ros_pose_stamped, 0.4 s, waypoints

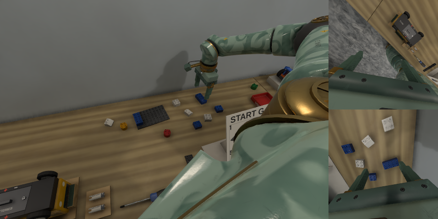R 364 -560 101, -1 1 -100, 90 -43 -1, 86. L 371 374 427, 0 0 -100, 0 -100 0, 110. Base. Head -45 50. Camera 110 -55 600, 45 -45 -77, -71 -71 0
right_pose: {position: {x: 0.3639, y: -0.5605, z: 0.1013}, orientation: {x: -0.846, y: -0.533, z: 0.000, w: 0.006}}
right_gripper: {position: 0.0859}
left_pose: {position: {x: 0.3713, y: 0.3743, z: 0.4273}, orientation: {x: 1.000, y: 0.000, z: 0.001, w: 0.001}}
left_gripper: {position: 0.1100}
base: {forward: 0.0000, left: 0.0000, turn_left: 0.000}
head: {pan: -0.786, tilt: 0.873}

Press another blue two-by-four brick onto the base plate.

right_pose: {position: {x: 0.3747, y: -0.5959, z: 0.0785}, orientation: {x: -0.819, y: -0.573, z: -0.001, w: 0.002}}
left_pose: {position: {x: 0.3714, y: 0.3743, z: 0.4272}, orientation: {x: 1.000, y: 0.000, z: 0.001, w: 0.001}}
base: {forward: 0.0002, left: 0.0001, turn_left: 0.000}
